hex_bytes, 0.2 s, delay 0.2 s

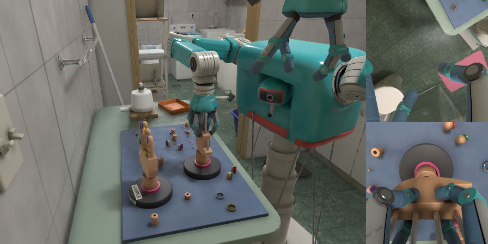R 58 370 748, -1 100 -1, -55 -1 -84, 31, tips 0 -21 122, 22 0 123, 0 23 123, -24 0 122. L 185 95 404, 0 100 0, -41 0 91, 41, tips 0 28 123, 94 0 111, 0 -27 123, -94 0 111. Base. Camera 526, -1 41 91, 100 1 0

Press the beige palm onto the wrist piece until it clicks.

7FF7FA84F800800800DE5800800800800800800800800800800800800800800800800800800ABC800800800800800800800800800800800800800800800
